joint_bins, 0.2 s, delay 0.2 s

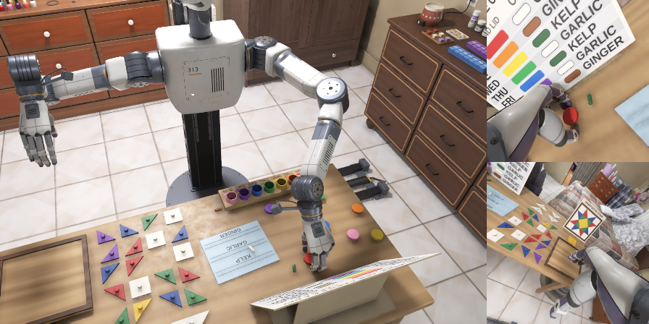R joints -40 73 83 119 89 -96 12, 355 -493 278, 0 0 -100, 100 0 0, 96, tips 15 -12 123, 21 106 124, 4 106 125, -13 107 122, -28 104 102. L joints 92 24 -114 65 -113 46 -118, 739 171 15, 0 1 -100, -100 -8 0, 48, tips 15 -15 124, 23 -77 125, 6 -78 125, -10 -40 66, -22 -39 59. Torso joints 579. Base. Camera 1266 -197 1025, -68 20 -71, 27 96 1

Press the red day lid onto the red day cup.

128 128 128 128 128 128 128 255 128 128 128 128 128 128 128 128 128 128 128 128 128 128 128 128 128 128 128 128 128 128 99 128 124 128 128 129 128 128 129 128 128 128 128 128 128 128 128 128 128 128
